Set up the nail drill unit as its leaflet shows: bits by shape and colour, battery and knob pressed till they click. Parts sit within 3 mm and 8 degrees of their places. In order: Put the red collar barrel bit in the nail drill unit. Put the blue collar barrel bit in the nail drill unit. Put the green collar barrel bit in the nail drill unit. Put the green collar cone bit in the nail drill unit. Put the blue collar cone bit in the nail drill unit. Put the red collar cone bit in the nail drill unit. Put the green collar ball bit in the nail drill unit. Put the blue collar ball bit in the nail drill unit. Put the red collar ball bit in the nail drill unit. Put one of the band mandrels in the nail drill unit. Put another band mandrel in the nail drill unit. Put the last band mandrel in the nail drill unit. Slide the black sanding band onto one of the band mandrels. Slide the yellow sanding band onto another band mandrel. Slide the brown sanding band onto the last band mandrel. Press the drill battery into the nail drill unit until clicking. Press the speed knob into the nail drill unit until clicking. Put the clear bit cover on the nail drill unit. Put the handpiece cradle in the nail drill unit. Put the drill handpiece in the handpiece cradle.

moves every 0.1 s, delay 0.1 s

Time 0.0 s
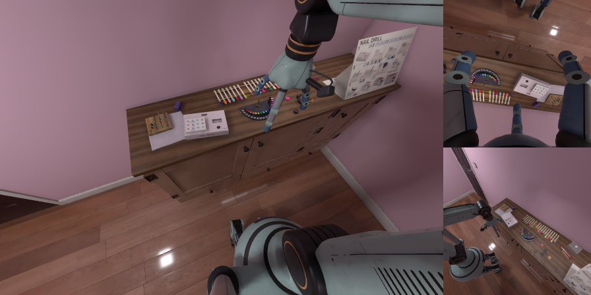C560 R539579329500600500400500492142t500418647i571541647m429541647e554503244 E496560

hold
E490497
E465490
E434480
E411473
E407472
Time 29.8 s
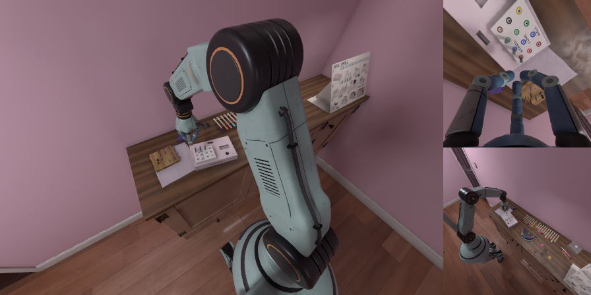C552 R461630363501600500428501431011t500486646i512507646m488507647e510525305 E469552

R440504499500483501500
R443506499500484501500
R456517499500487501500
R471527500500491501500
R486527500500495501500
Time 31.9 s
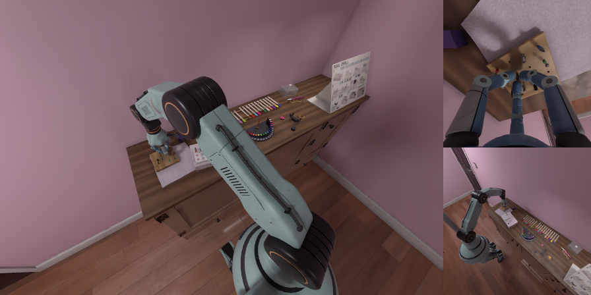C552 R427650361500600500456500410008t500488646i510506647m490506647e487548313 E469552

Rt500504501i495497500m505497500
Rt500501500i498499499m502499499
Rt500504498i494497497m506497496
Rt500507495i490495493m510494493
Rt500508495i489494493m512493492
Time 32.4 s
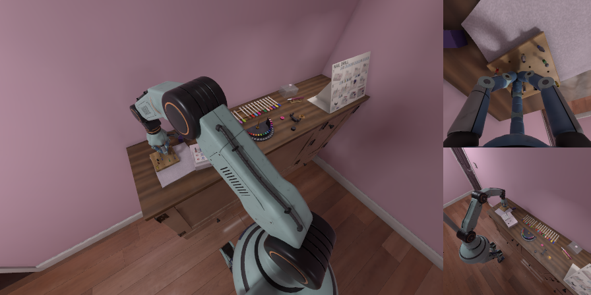C552 R427650361500600500456500410002t500491647i508504647m493504647e487547313 E469552

R500498500m511494493
R500491500
R500481500
R500468500
R502458500500501500500
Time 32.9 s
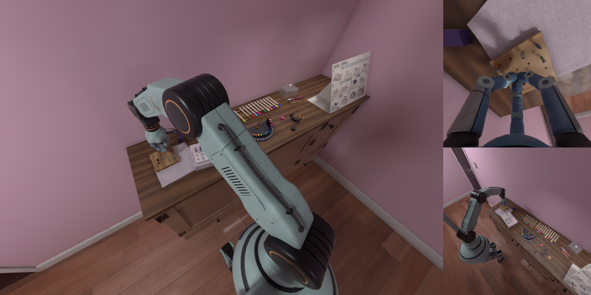C552 R427645361500600500456500410001t500491646i507504646m493504646e488546312 E469552

R512454499
R526457497500502499500
R543474496500503499500
R555490495
R561497495499502500500
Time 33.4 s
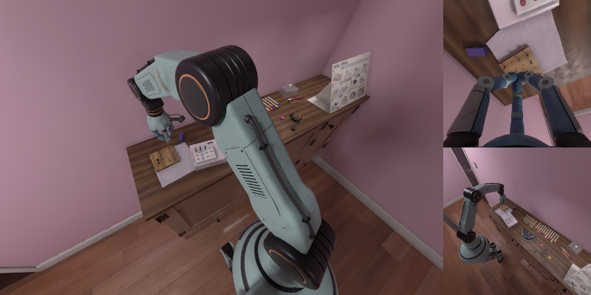C552 R441626361500600500453500412001t500491646i507504646m493504646e499532306 E469552

R561498495499503500500
R561498494500503499500
R560499494500502499500
R551508495500502499500
R537518497i491493494m510494494
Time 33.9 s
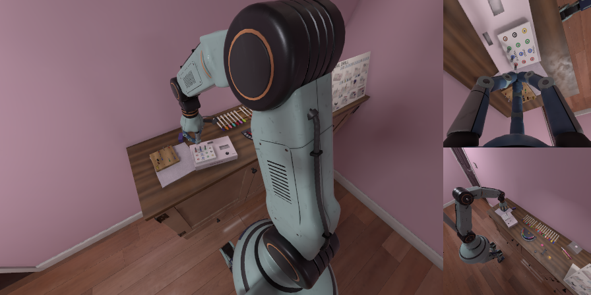C552 R474625358499600500449500414001t500491646i507504646m493504646e517518298 E469552

R519522499
R506521500
R501513500
hold
hold
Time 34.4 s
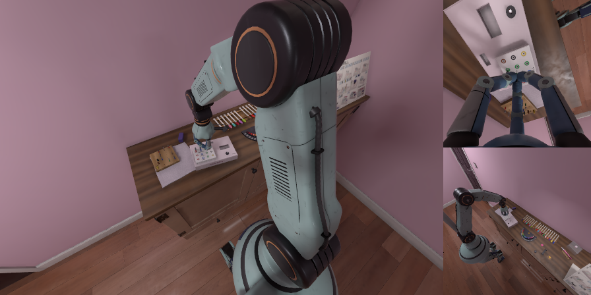C552 R481634357500600500448500414001t500491646i507504646m493504646e520518300 E469552

hold
R499500500
R499503500
R499505500
R500506499
R500505499
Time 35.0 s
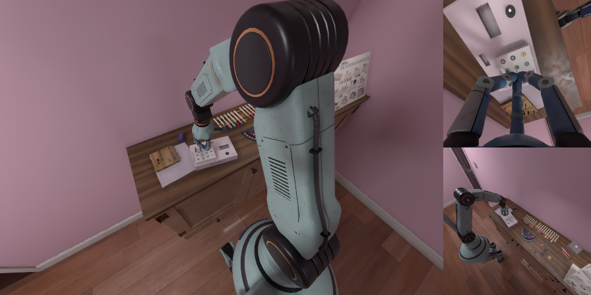C552 R481635357500600500448500414001t500491646i507504646m493504646e519519300 E469552

R500505500
R500505500
R500506500
R500506500
R500505500
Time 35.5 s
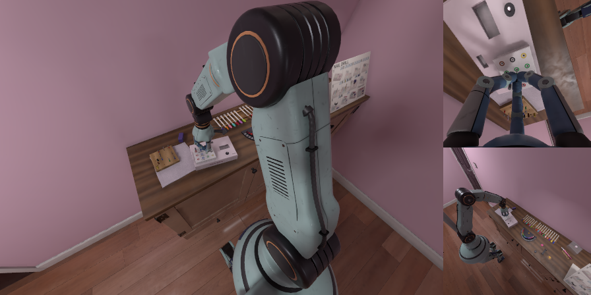C552 R481638357500600500448500414001t500491646i507504646m493504646e518520302 E469552

R500505500
R500505500
R499505500
R499504500t500508496i490494494m509494495
R500503500
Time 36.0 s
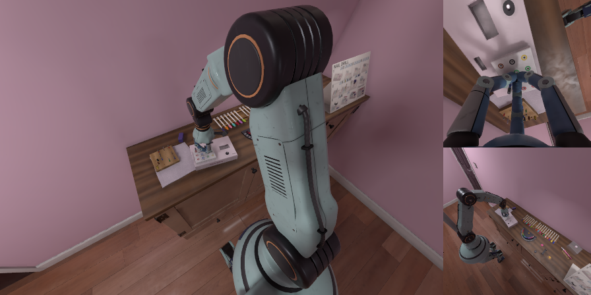C552 R481641357500600500448500414001t500491646i507504646m493504646e517521303 E469552

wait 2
Rt500506497i493496496m507495496
Rt500502499i497498499m502498499
Rt500499500i501500500m499501500
Rt500497500i503502500m497502500
Rt500496500i503502500m497502500
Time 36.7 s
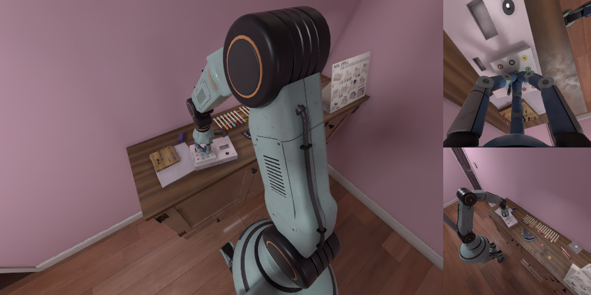C552 R481641357500600500448500414003t500490646i508504647m492504647e517521303 E469552

hold
Rt500499500i502501500m497502500
Ri502501500
R500498500
R500489500t500499500i501501500
